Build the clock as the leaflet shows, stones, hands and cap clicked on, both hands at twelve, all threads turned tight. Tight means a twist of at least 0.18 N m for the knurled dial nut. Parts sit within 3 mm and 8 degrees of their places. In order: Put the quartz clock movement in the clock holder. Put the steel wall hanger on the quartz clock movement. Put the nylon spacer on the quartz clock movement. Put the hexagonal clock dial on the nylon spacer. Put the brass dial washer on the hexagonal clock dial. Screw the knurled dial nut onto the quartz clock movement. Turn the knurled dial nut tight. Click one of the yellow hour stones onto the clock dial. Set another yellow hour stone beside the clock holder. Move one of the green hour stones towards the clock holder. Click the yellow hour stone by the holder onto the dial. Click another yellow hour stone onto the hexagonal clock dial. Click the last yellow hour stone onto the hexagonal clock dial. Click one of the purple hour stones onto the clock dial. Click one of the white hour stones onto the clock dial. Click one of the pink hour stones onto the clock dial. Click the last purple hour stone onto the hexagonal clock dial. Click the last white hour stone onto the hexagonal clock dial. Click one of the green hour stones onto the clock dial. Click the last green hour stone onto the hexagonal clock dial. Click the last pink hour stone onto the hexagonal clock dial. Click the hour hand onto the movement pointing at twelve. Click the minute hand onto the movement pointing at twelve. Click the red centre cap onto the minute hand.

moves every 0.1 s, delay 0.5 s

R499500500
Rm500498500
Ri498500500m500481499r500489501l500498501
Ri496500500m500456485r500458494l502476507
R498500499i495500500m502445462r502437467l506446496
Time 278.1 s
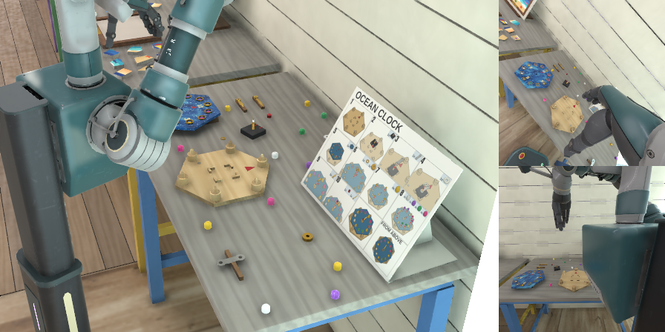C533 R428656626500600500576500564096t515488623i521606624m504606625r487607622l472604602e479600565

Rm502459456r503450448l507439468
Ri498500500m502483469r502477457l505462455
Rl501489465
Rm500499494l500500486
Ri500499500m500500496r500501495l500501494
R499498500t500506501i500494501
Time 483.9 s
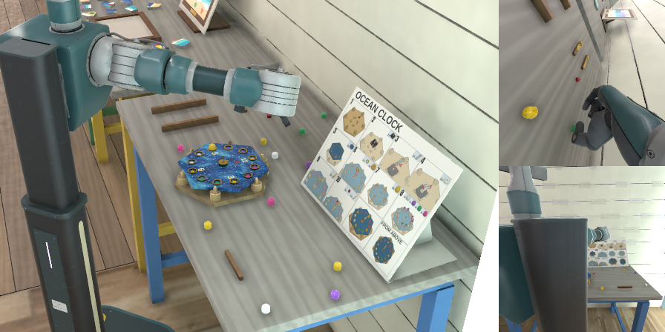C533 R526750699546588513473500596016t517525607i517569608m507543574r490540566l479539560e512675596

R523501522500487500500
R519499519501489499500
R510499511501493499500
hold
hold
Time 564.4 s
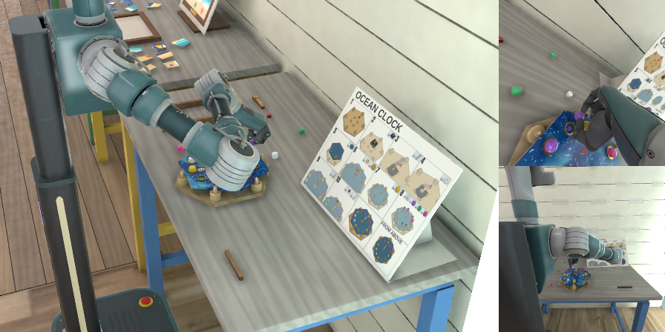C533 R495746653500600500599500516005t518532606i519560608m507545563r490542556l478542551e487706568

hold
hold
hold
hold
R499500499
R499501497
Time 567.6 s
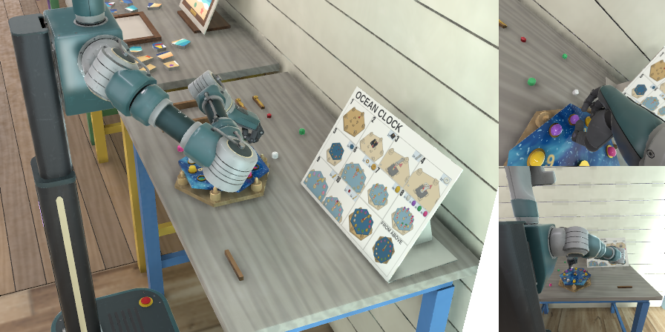C533 R494745653500600500595500530014t518526607i518566608m507544565r490542557l478541551e486702563

R514502507501480500500m500500501
R514501507501481500500r500501501
R513502507500481500500r500501501e503489498
R514501507500481500500r500501501
R514501507500480500500
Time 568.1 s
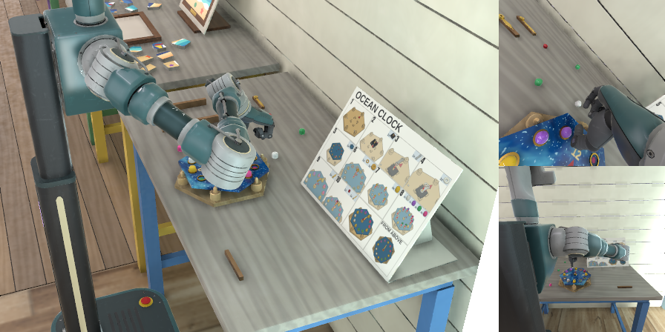C533 R502746657500600499580500560022t517521606i517572608m506544573r490539564l478539559e485697558

R514502507500480500500
R513503507500481500500
R511508506501485500500
R508512505501489500500
R503510502500494499500
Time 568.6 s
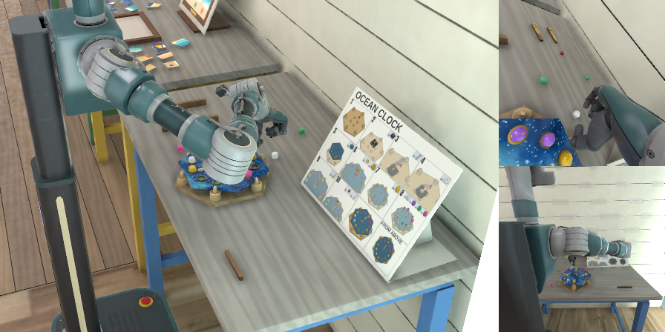C533 R509747660500600499555501583021t517521606i517572608m506543574r490540566l478539559e487692558

R500504501500497499500
hold
hold
hold
hold
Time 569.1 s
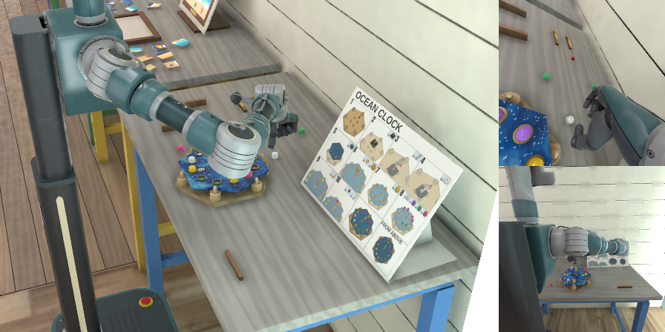C533 R515751663500600500531500595021t517521606i517572608m506543574r490540566l478539559e489692561

hold
R498507501t501505500i501495500
R497514501
R497520501i500495500
R498519500t500502500i500495500
R498516500i501495500
R498511500t500502500i501495500
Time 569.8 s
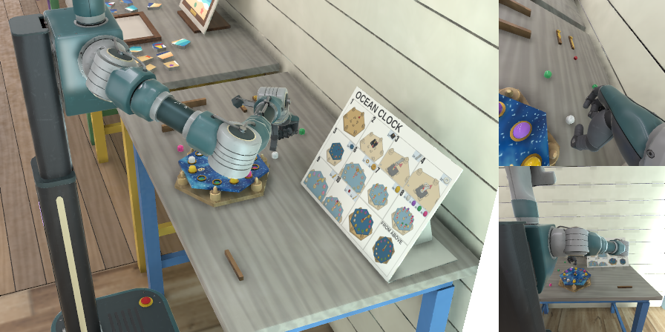C533 R515752663500600500530500595020t517522606i517571608m506543574r490540566l478539559e488692561

R498506501t500503500i500495500
R499503501t500504500i500495500
Rt500504500i500495500
Rt500501500i500499500
Rt501502499i501497498m500500499
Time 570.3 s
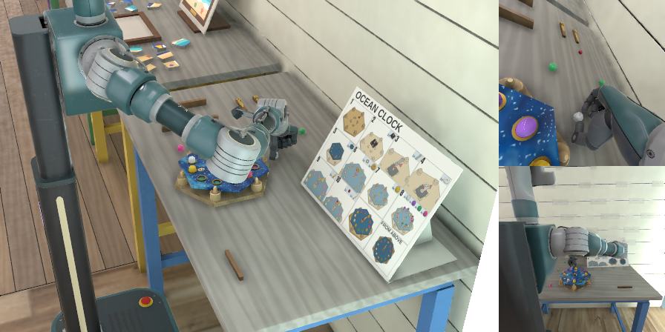C533 R515760663500600500530500595011t517527606i518563608m506543574r490540566l478539559e488696562

Rt501506497i502493496m500500497r500500497l501500497
Rt501508496i502491495
Rm500500497r500500497
Rt500509496i501489495m500500497r500500497l501500498
R499498501m500500497l501500498
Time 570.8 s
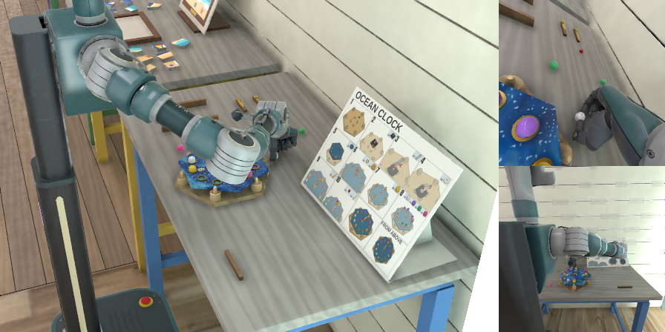C533 R515761663500600500530500595006t517530606i518559608m507543574r490540566l478539559e488696562

R499489501m500500497r500500497l500500498
R498477501i502489494m500500497r500500497l500500498e503487497
R496461500
R492452499500498500500m500500497r500501498l500501498
R477459496500492500500
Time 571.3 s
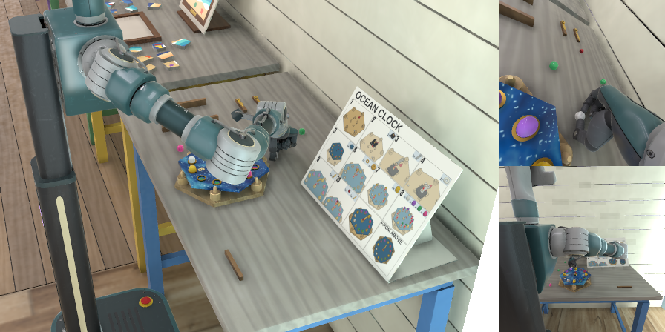C533 R515761663500600500530500595004t518532607i518559609m507543569r490540561l479540555e488696562

R461475493500485501500
R450492489499481501500m500501498r500501499l500501499
R447500488499480500500
R445505488500480500500
R445506489500480501500m500501500r499501499l500501499
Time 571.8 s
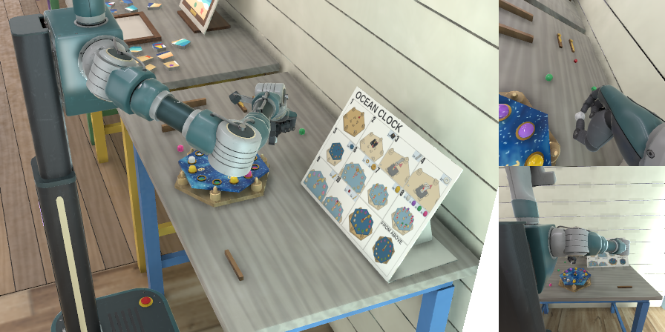C533 R509743662501600500523500597004t518532607i518559609m507543564r490541558l479540552e488689559

R446506489500480501500e491498488
R447505489500480501500e493497492
R449505489500481500500
R454507491499483500500
R469511494499488500500
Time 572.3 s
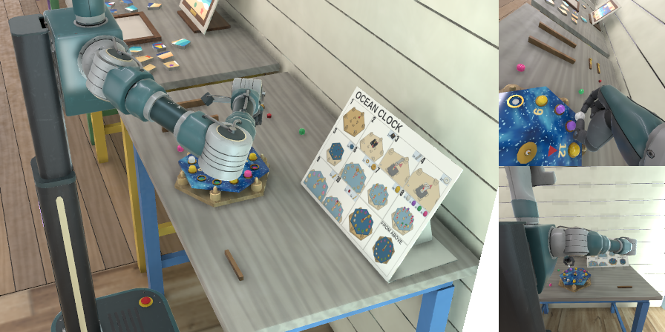C533 R486743656501600500493500600005t518532607i518559609m507545563r490542557l478542551e483687551

R483513497500494501500
R494510499500498501500
hold
hold
R498499501
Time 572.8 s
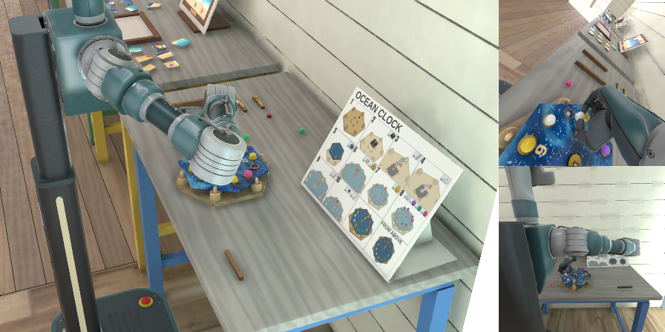C533 R463746650501600500464500593005t518532607i518559609m507545563r490542556l478542551e481688548

hold
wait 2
R498501502
R498501503
R498503503
R498505502
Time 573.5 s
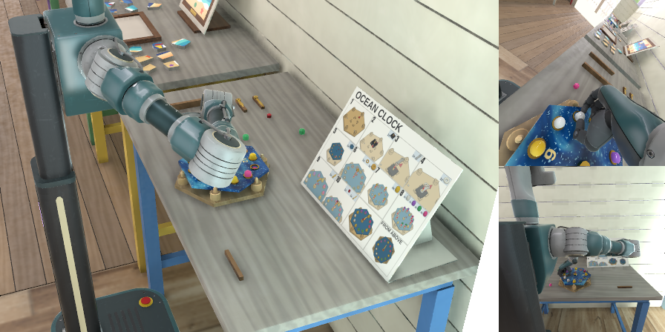C533 R462749650500600500462500593005t518532607i518559609m507545563r490542556l478542551e480689548

R498507501
R498507501
R499509500
R499511500
R498511500
R498508501
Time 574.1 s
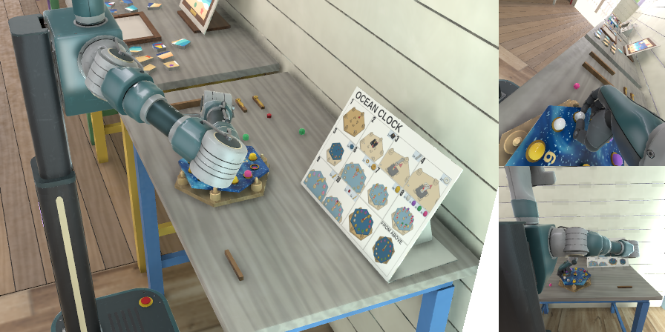C533 R462750651500600500462500593005t518532607i518559609m507545563r490542556l478542551e481690549

R498503501
R498497500
R498497500
hold
hold
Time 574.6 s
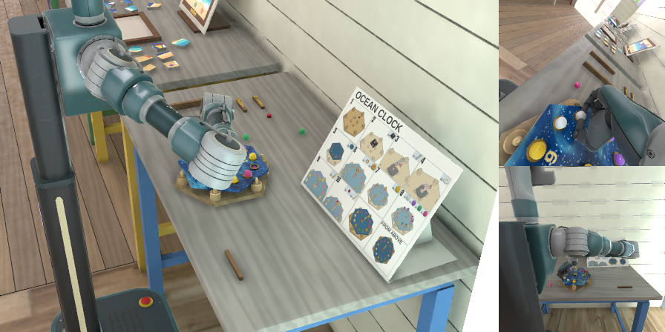C533 R462751651500600501462499592006t517532606i518560607m507545563r490542556l478542551e480691549

Rt500504498i501494497
R499499501t500499500i500499500
Ri500501500
R499497501t500498500i500502500
R501488502t500498500i500502499
R506480506t500497499i500503499
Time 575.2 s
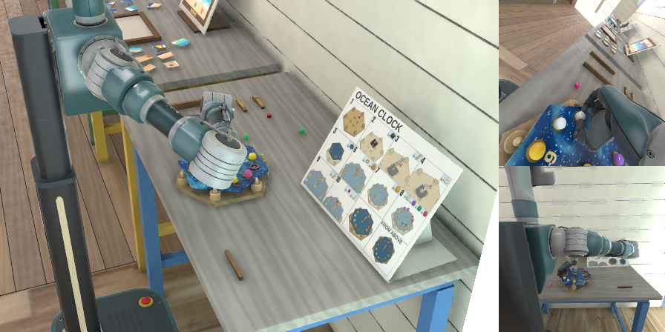C533 R462751651500600500462500593006t517532607i518560609m507545563r490542556l478542551e480691549

R521484516t500492500i499509499m500499504r500500503l501498502
R537494525t499492500i498510500m500498507r500499504l500499502
R547501531t499495500i499507500m500498507r501497504l500499504e521501529
R549502532m500500506r500499505l500499503
R548502531m500500505r500500504l501498504
R547501531r500501503l501498503
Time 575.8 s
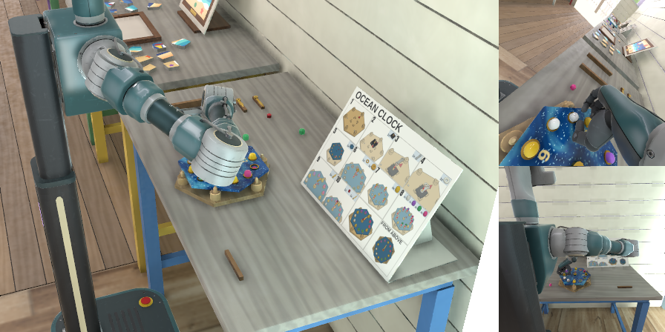C533 R465745653500600500462500592013t517527606i518565608m507545564r490542557l478542551e483689551

R547501531r500500502l501499504
R548501531r500500502l500500502
R548502530e513503537
R548501531r500500501l500500501e512501540
R547501531e511501544
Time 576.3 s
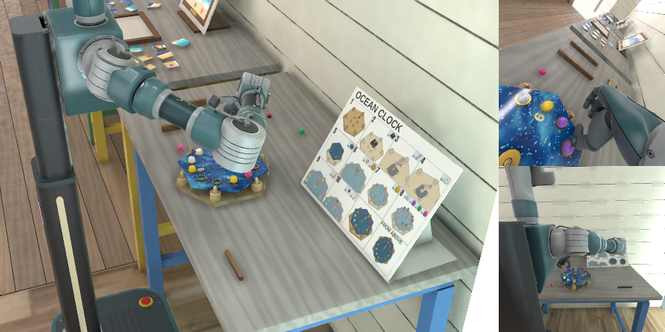C533 R490746669499600500462500592021t516522607i517572608m507543574r490541564l478539557e492691567

R547501531e509501547
R547502530
R546502529
R535508523
R523513515
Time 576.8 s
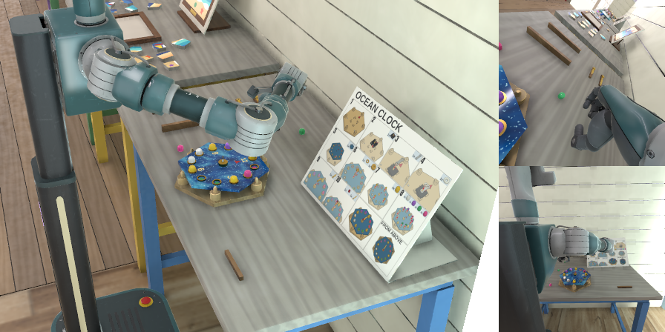C533 R514747685499600500462500592021t516522607i517572608m507543574r490540566l478539560e499692587

R510510507
R503504502
R499500500
hold
hold
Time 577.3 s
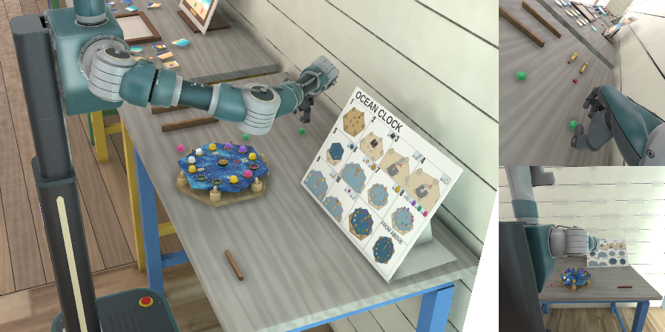C533 R535751698499600500462499592021t516522607i517572608m507543574r490540566l478539560e500693610

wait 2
R499507499t501505500i501495500
R500514498
R500520499i501495500
R500519500t500502500i500495500
R499517500i500495500
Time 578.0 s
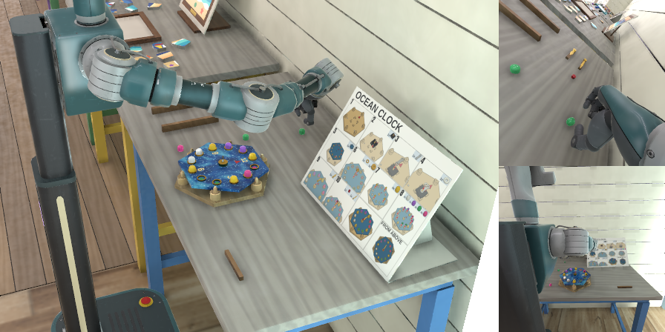C533 R535751698500600500462500592021t516522607i517572608m507543574r490540566l478539560e500694612

R499511500t500502500i500495500
R498505500t501503500i501495500
R498502500t501504500i501495500
Rt500504500i500495500
Rt500501499i500498499
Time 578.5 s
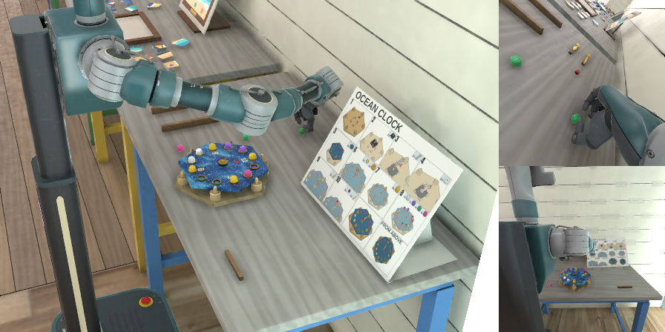C533 R536759698499600500462499592012t517527607i518565608m507543574r490540566l478539560e498698614

Rt500504498i501495497m500500498r500500498l501501498
Rt501508496i502492495m500500497r500500497
Rt501508496i502492495m500500497l501500497
Rm500500497r500500497l501500497
Ri501491495m500500497r500500497
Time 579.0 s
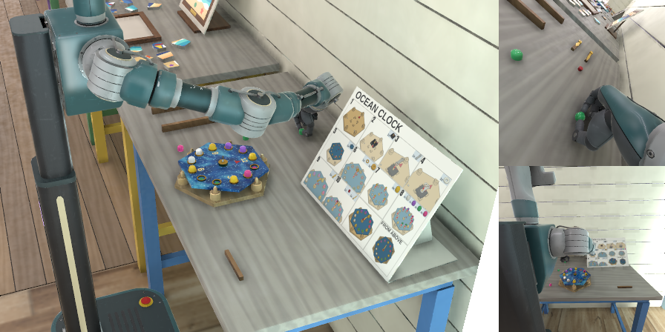C533 R536761697500600501462499592006t518530607i518559609m507543574r490540566l478539560e498699614

R498498500m500500497r500500497l500500498
R498489500m500500497r500500497l500500498e504492500
R498478499
R491470490500497499500m500500497r500501497l500501498
R481470478500494500500
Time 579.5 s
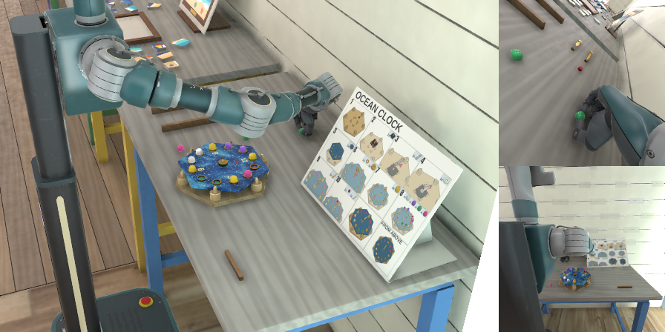C533 R536761697500600501462499592005t518532606i519560608m507543569r490540562l479539556e498699614

R472477466500492500500
R468485459500490500500m500501498r500501499l500501499
R465491455499489501500e495497451
R464492455499488501500e493495454
R463492456500488501500t499506496m500501499r499501499l500501499e490496455
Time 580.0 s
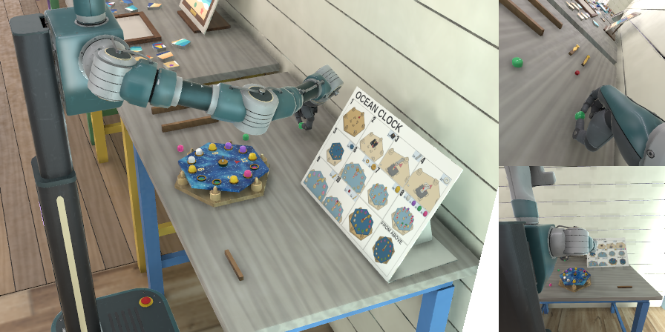C533 R534753695500600500459500591004t518532606i518559608m507543566r490541558l479540553e500694606

R464492456500488501500e487497456
R464492455500489501500e485495456
R464492455499489501500e484493459
R464493455499488501500e482492460
R464492455499488501500
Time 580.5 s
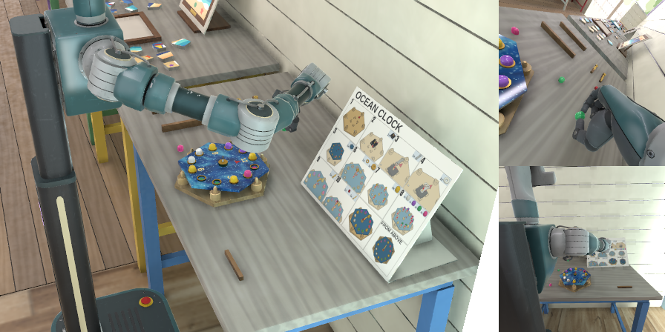C533 R518746674501600500444500583005t518532606i518559608m507544563r490542557l478541552e497692581

R464492455500489501500
R464492455500489500500
R464492455500488500500
R464492455499488501500
R465492456499488501500
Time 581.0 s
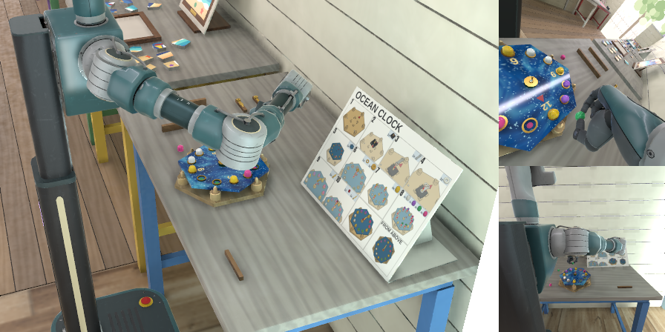C533 R499742648500600500428500569005t518532606i518560608m507545563r490543556l478542551e489688560

R466496458499489501500
R474512468500492501500
R484528480500495501500
R493531492
R498523498499499500500
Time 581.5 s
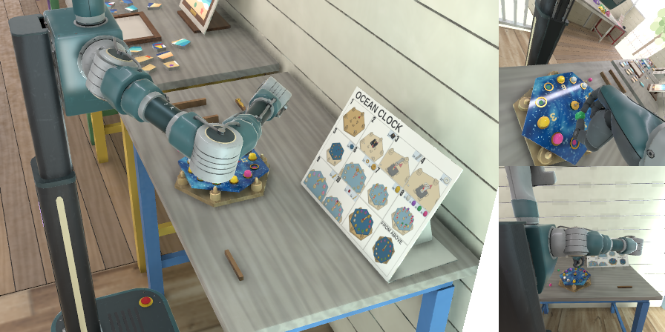C533 R482738625501600500416500554005t518532606i518560608m507545563r490543556l478542551e475682541

R499512501
hold
hold
hold
hold
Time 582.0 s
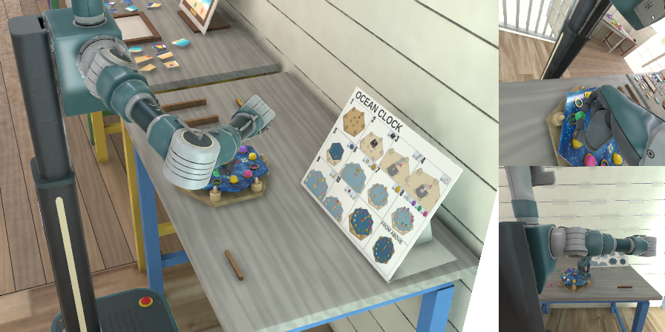C533 R475747616500600501411499547005t518532606i518560608m507545563r490543556l478542551e468682536

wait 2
R498500501
R498501502
R498503502
R499506502
R499507501
R499507501e501498500
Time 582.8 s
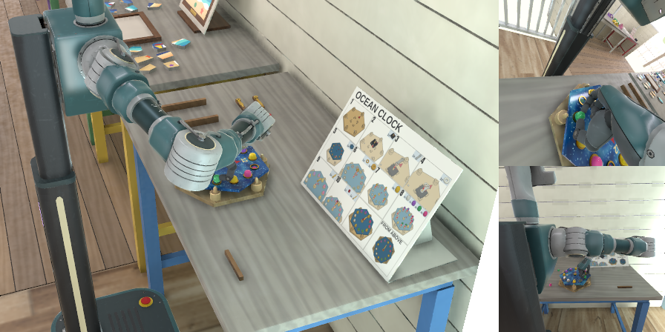C533 R475749616500600500411500546005t518532606i518560608m507545563r490543556l478542551e469682536

R499508500
R499510500
R498510500
R498507500
R498502500
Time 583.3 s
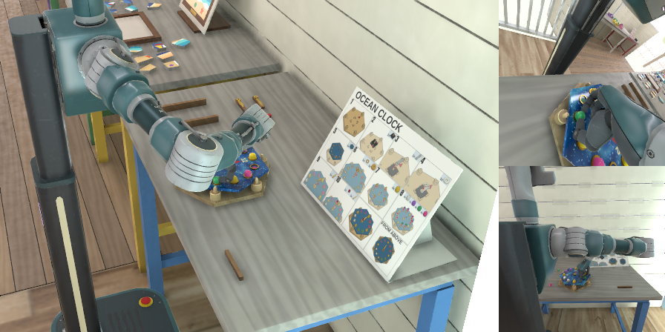C533 R475751617500600500411500546005t518532606i518560608m507545563r490543556l478542551e469683537

R498497500
R498496500
hold
hold
hold
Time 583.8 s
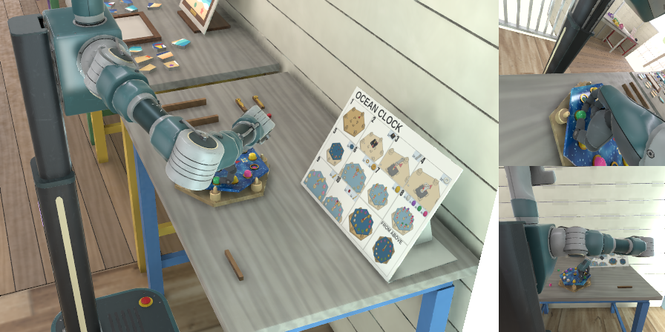C533 R475752617500600500411500546005t518532605i518560607m507545563r490543556l478542551e470683537

Rt500503498i501495497
R499498500500501500500t500500499i500499500
Rt500499500i500501500
R498497501500500499500t500498500i500502500
R498486501500499499500t500497500i500502499
R500476504t500497500i500503500
R505476521t499492500i499509499m500499504r500500503l501498502
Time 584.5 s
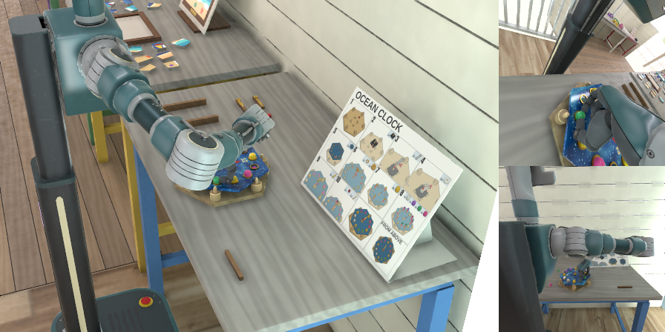C533 R475751617500600500412500547006t517532606i518560608m507545563r490543556l478542551e469682537

R509485540t499492501i499509500m500498507r500499504l500499503
R512495554t499495500m500499508r501497504l501498506
R513502557m500500506r500499505l500500504e537518543
R513505558i500501500m500500505l500500502e535516547
R513505558r500500504l500500502e531514549
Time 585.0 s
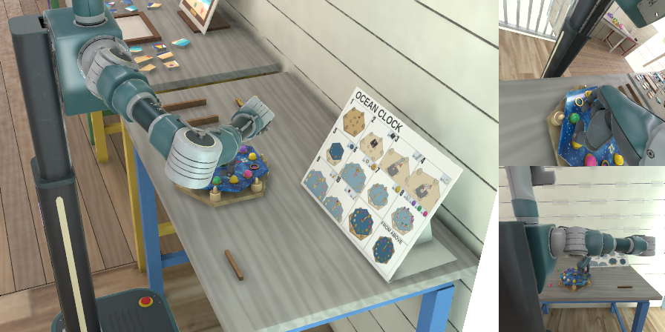C533 R476743621501600500411500546016t517525606i517568608m507544565r490542558l478541552e471681537

R513505558r500500502e527514552
R513505558r500500502e523511552
R513505557l501500501e519510553
R513505557e516507554
R513505557
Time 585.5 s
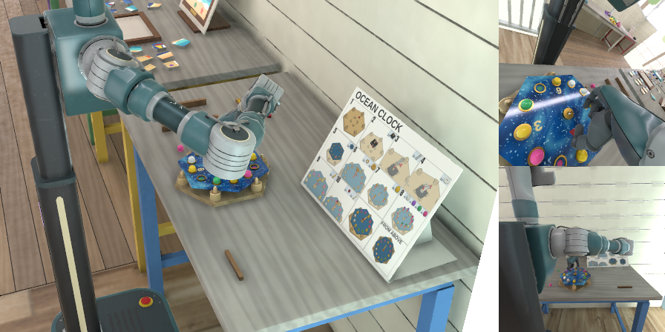C533 R482744647500600499411500546021t516522607i517572608m507543574r490541564l478540557e489690561

R512506555l500499501
R509510544
R506514529
R503511513
R500505504
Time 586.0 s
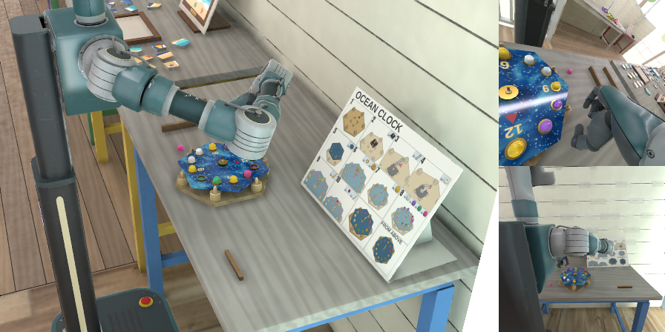C533 R490747675500600499411500546021t516522607i517572608m507543574r490541566l479540559e498695589

hold
R499500500
hold
hold
hold
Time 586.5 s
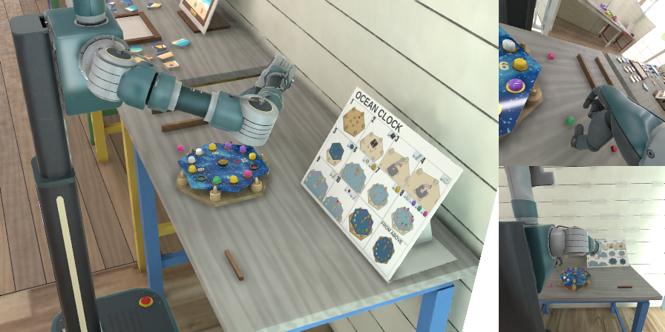C533 R493751689500600500411500546021t516522606i517572608m507543574r490541566l478539560e499698602

R499507500t501505500i500495500
R500514499
R500520499i501495500
R500520499i501495500
R499517500t500501500i501495500
R498511500t500502500i500495500e499502502
R498505501t500503500i500495500
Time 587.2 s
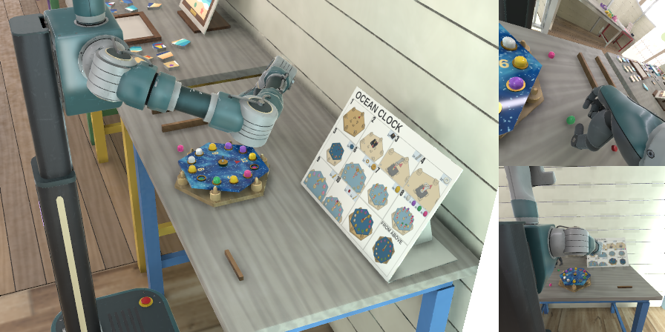C533 R493754689500600500411500546016t517525607i517568608m507543574r490541566l478539560e498699602

R499502501t500504500i500495500
Rt501504500i501495500
Rt500500499i500498499
Rt500503498i501495497m500500498r500500499l500500499
Rt501507496i502492495m500500497r500500497l501500497
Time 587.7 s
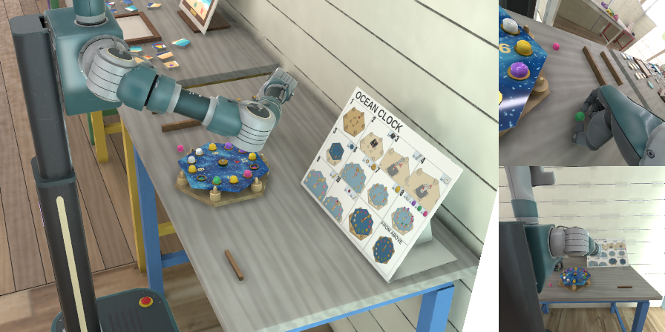C533 R493761688500600500411500546009t517529607i518561608m507543574r490541566l478539560e497702603

Rt501509496m500500497
Rt501509496i502490495m500500497r500500497l501501497
Rm500500497r500500497l501501497
R498498500m500500497
R499490500i501489494m500500497r500500497l500500498
R498478499
